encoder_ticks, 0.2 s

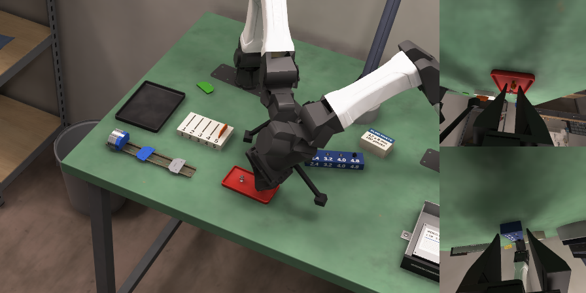R joints 39 8 122 40 46 -76, 245 -34 29, -35 61 -71, -87 -49 0, 52. L joints 41 37 82 36 58 -48, 398 -70 24, -6 -64 -77, 100 -10 0, 22. Camera 1478 389 1204, -65 -35 -68, -52 85 6
2495,2144,3434,2505,2569,1180,52,2510,2470,2979,2454,2713,1504,22

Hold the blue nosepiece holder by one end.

2496,2149,3437,2499,2569,1180,52,2510,2473,2981,2448,2713,1505,22
